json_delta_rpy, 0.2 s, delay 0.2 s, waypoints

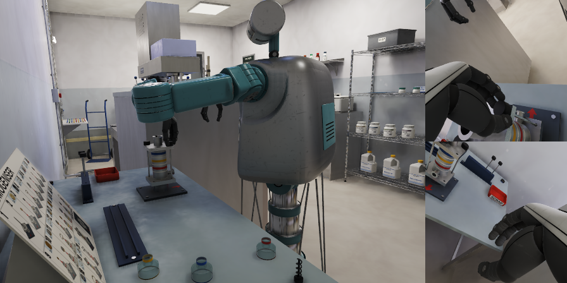R 421 -129 258, 0 0 -100, 70 71 0, 38, tips 14 20 124, 24 73 125, 7 73 125. L 371 241 207, 0 2 -100, -30 95 2, 23, tips 16 -28 124, 24 -67 125, 6 -66 125. Base. Camera -372 1018 393, 56 -81 -18, -82 -57 -3

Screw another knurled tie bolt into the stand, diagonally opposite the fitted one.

{"right": {"position": {"x": -0.4, "y": -0.2, "z": 0.1}, "thumb": {"thumb_x": -0.7, "thumb_y": 0.6, "thumb_z": 0.0}, "middle": {"middle_x": 0.0, "middle_y": 0.1, "middle_z": 0.0}}, "left": {"position": {"x": -0.5, "y": -0.6, "z": 0.2}, "rotation": {"roll": -1.1, "pitch": -0.3, "yaw": 32.8}, "grip": 0.20, "thumb": {"thumb_x": -0.9, "thumb_y": -2.1, "thumb_z": -0.3}, "index": {"index_x": 0.0, "index_y": 3.0, "index_z": 0.0}, "middle": {"middle_x": 0.9, "middle_y": 2.3, "middle_z": 0.2}}, "base": {"forward": -0.5, "left": 0.3, "turn_left": 0.0}}
